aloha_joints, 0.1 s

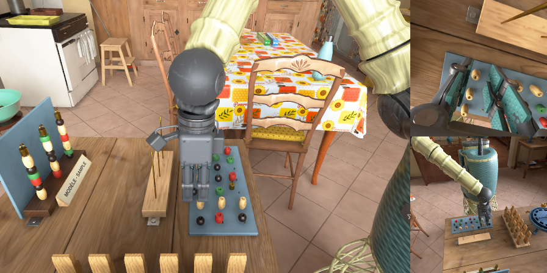R joints 147 26 34 124 -51 -52 62, 584 -118 58, -1 0 -100, -7 -100 0, 28. Torso joints 466. Camera 613 266 427, -10 -84 -54, -100 9 4
[2.569, 0.461, 0.598, 2.165, -0.893, -0.910, 1.076, 0.25, 0.466]

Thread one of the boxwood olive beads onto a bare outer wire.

[2.558, 0.451, 0.592, 2.162, -0.903, -0.890, 1.081, 0.25, 0.466]
